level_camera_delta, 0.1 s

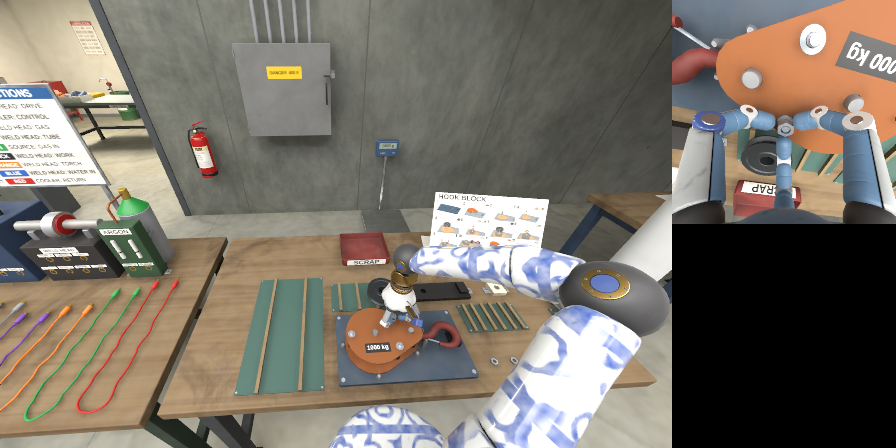R 174 671 424, 0 100 1, -98 0 22, 24, tips 0 -19 132, 16 11 133, -18 10 132. Base. Camera 743, 0 60 80, 100 0 0

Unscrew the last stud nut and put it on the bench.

R500500500500560501501t500499501i501500500m501500500 B500500500
